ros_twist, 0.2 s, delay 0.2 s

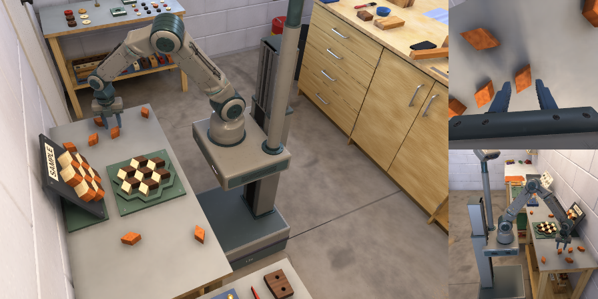R 487 -187 56, 0 0 -100, -97 24 0, 42. Base. Camera 532 963 993, -31 -64 -71, -91 42 2

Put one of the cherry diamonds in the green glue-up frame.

twist: {linear: {x: 0.000, y: -0.001, z: -0.027}, angular: {x: 0.00, y: 0.00, z: 0.00}}
gripper: {position: 0.042}
cmd_vel: {linear: {x: 0.000, y: 0.000}, angular: {z: 0.00}}
